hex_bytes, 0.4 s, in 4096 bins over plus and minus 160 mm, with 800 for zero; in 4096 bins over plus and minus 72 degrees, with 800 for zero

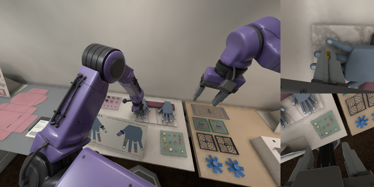R 258 285 240, 0 100 0, 92 0 -40, 60. L -22 632 391, 0 100 -1, 31 1 95, 5. Base. Camera 705, 0 73 69, 100 0 0

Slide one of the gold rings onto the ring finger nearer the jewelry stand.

8008008008008008005C98028CA7FC7FC802800FFA800800800
